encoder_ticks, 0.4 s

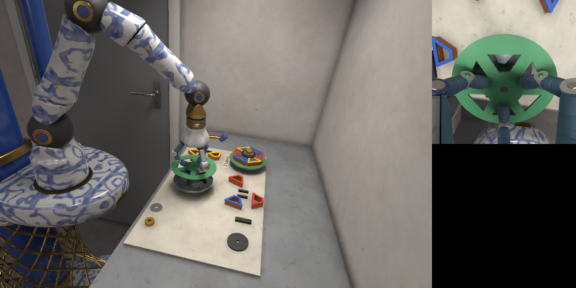R joints -17 19 6 114 -3 47 132, 436 154 97, 0 0 -100, -31 -95 0, 49, tips 0 -33 135, 29 16 134, -28 16 134. Torso joints 525. Base. Camera 624 -524 561, -15 87 -47, 97 21 8
1850,2265,2112,3343,2018,2585,3554,49,0,-33,135,29,16,134,-28,16,134,525,0,0,2048

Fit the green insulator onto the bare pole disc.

1839,2279,2117,3347,2018,2567,3562,35,0,-17,127,7,5,121,-8,5,122,525,0,0,2048
